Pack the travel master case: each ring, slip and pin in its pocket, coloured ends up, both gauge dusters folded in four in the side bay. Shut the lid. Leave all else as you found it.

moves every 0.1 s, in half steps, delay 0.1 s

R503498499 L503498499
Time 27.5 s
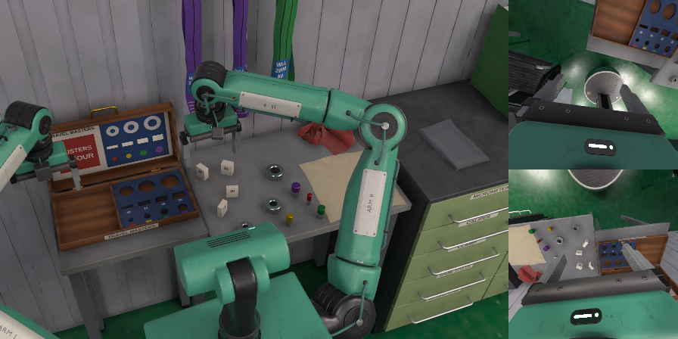C545 R482739497499600500408499460110e573699481 L392748473500600501591500541110e368710384

B501497500
B502489500
B504478500
R508500502 B507468500
L510496502 B509458500
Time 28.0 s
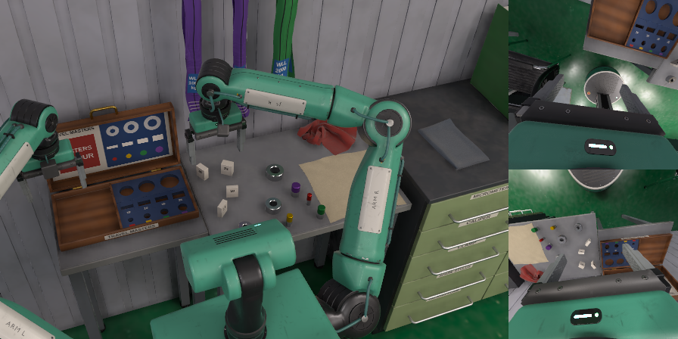C545 R487739500500600500408500460110e577700484 L396749476501600501591499541110e372710387

B510450499
B512443499
B513439500
B513436500
B513434499
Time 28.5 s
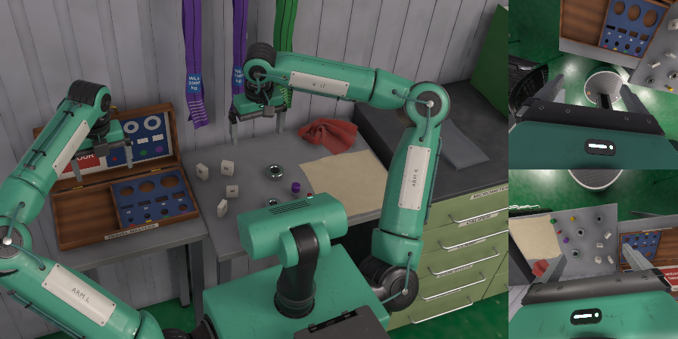C545 R512739518499600500408499460110e600699500 L421748494500600501591499540110e394710404

B513435499
B513438500
B512442499
B511449499
B509457500
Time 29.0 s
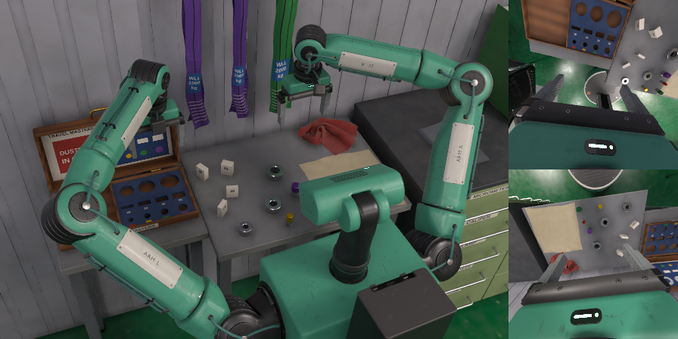C545 R541739538499600500408499461110e628699520 L450748515500600501592500540110e423710424

B507465500
B505475500
B503486500
hold
hold
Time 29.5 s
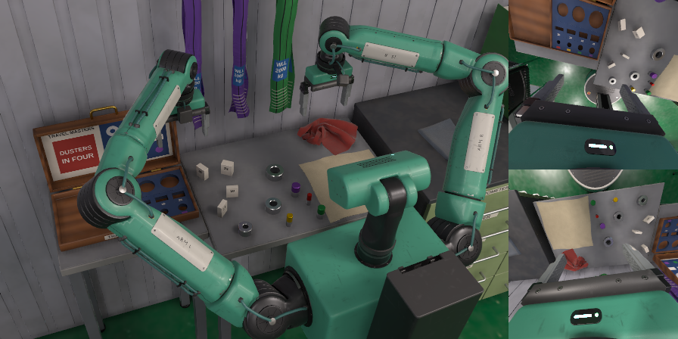C545 R553739547499600500408499461110e643699530 L462748523500600501592500540110e437710434

hold
hold
hold
hold
hold
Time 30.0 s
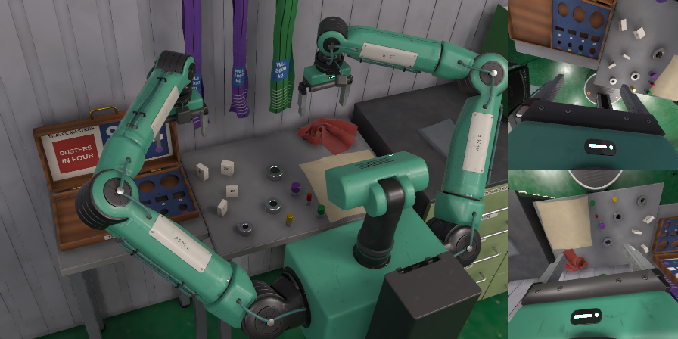C545 R552739546499600500408499461110e642699530 L461748523500600501592500540110e437710434

hold
R509500500 L510504502
R519500502 L520510509
R532502506 L538522522
R545502508 L554532532
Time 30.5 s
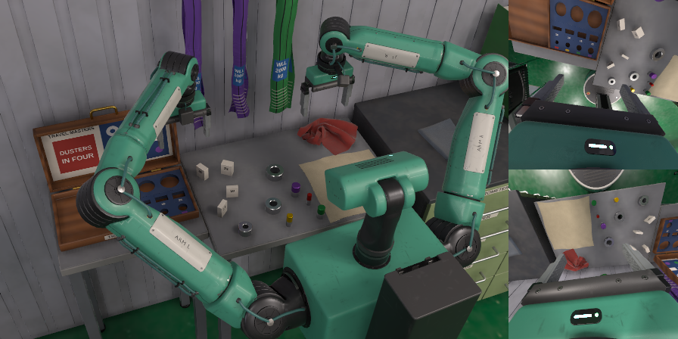C545 R554739547499600500408500461110e644700530 L464750524500600501592499540110e437710435

R555502510e542514500 L564538538e525494551
R559504512e546514497 L567542540e529492555
R559504510e547516498 L569542541e530496558
R559504510e547520500 L569544541e531500561
R559504512e545522499 L568544543e533502562
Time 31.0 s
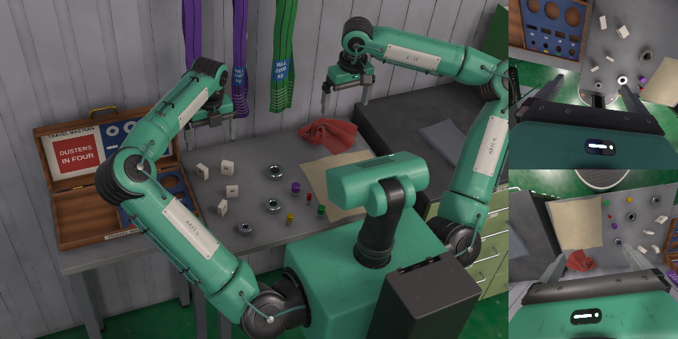C545 R569740550499600500408499461110e656704529 L481762535500600500592500540110e444708448

R557504511e543522498 L568544543e535506562
R557502511e541522497 L569542541e537508563
R558504509e541524497 L567544540e539510562
R557504511500498500500e541524497 L567544542e543512564
R557504511e540524494 L567544542e546516563
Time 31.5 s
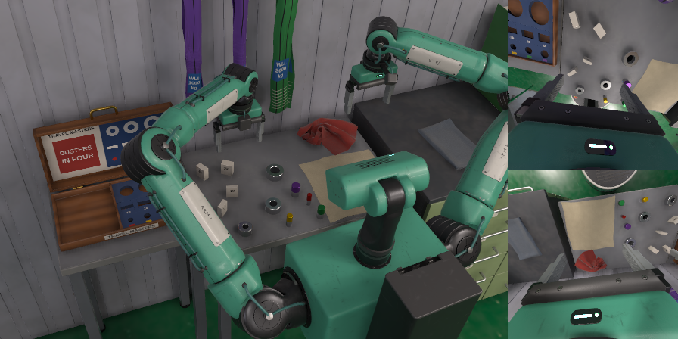C545 R584742554499600500408499461110e670710528 L499774547500600500592500540110e454709464

R557502511 L567544540e547518561
R558502509501500498500 L566546539502502501490e547522561
R556504508 L559550538e546528559
R555504510 L553558538500504500477e544534558
R555502510 L547566537499506497500e540540556
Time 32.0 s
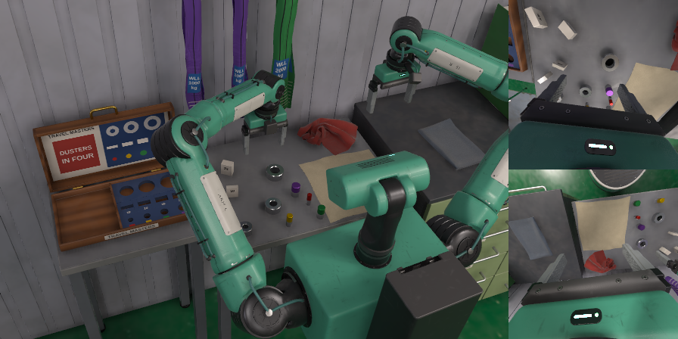C545 R600744557499600500408500460110e681717526 L517787559499600500592500539090e466714481

R555502510 L541568535501508498494
R551504508 L530570525500506500500
R545502508 L520566514500504500500
R533500504 L509550504
R519500502 L501530498e506514511
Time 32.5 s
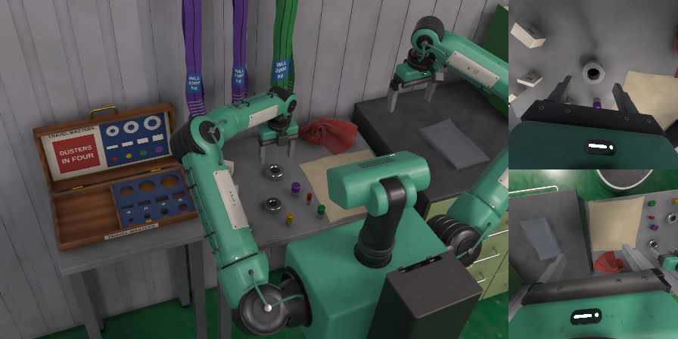C545 R614745561499600500408500460110e691725523 L526806567500600499594500534079e474725493

R507498499 L499512497
L499502497
hold
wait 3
R498496495 L498496495
hold
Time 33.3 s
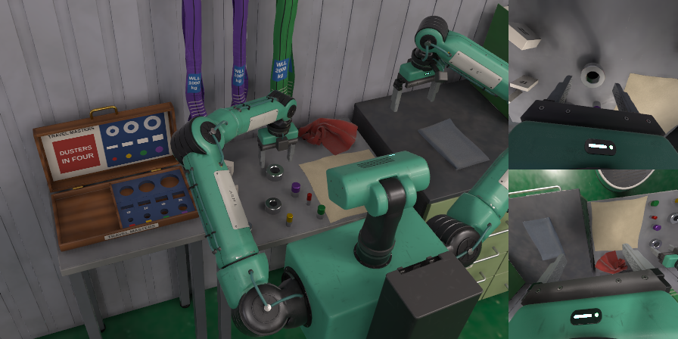C545 R616745561500600500408500460110e692727523 L526809567500600500594500534079e475726494

R498496495
hold
hold
L499502497
L499510497502500501495
L498522499
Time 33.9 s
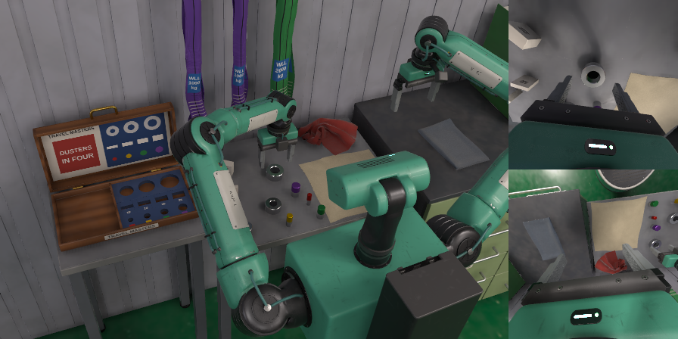C545 R616745561500600500408500460110e692726523 L525809567500600500594500534079e474726494

L498530499500502500495
L498536499
L498534499
L501524498
L501514498e506506505
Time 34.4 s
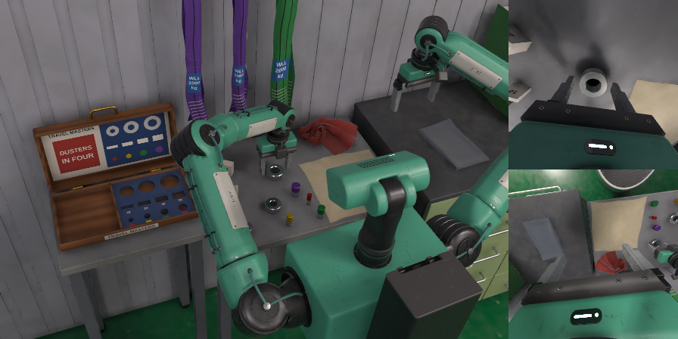C545 R616745561500600500408500460110e692726523 L525818567500600500594500534071e474730496

L499506497
hold
hold
L498498499500500500460
L498498499500500500460
L499498497502500501460
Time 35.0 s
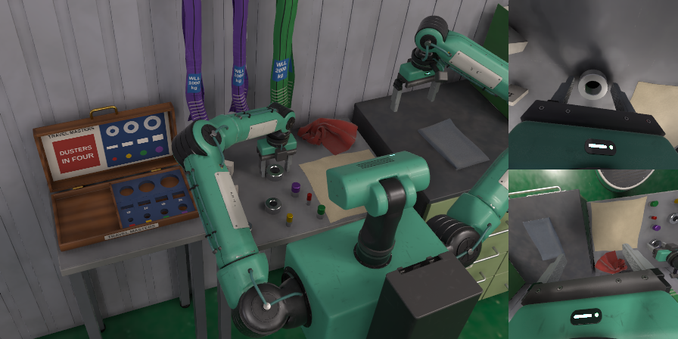C545 R616745561500600500408500460110e692726523 L525819567500600500594500534063e475731497

L499496497502500501490
L499498497500500500490
L499498497501500498490
hold
hold
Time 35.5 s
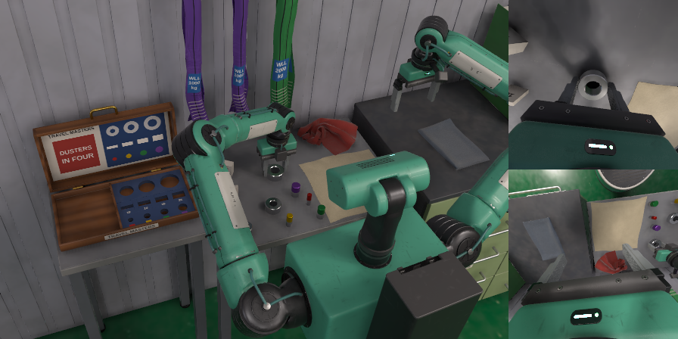C545 R616745561500600500408500460110e692726523 L525819567500600500594500534055e474731497

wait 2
L499488497500500500500
L499474497
L499450497
L495430496e501474487
L481424493e492470479
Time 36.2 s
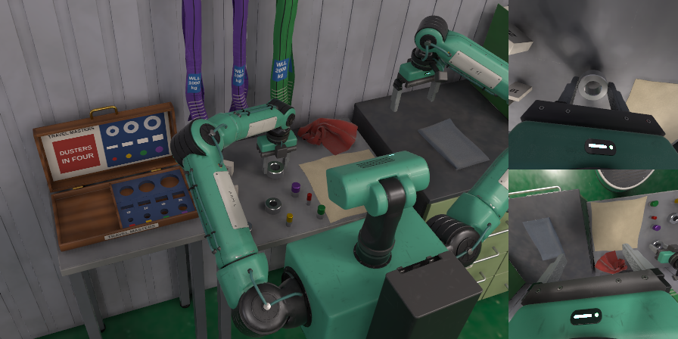C545 R616745561500600500408500460110e692726523 L525814567500600500594500534055e474729495

L461432489e477474474
R497498497 L439456480e460484468
L423478475e450492466
L415492474e445498466
L415494474e448500465
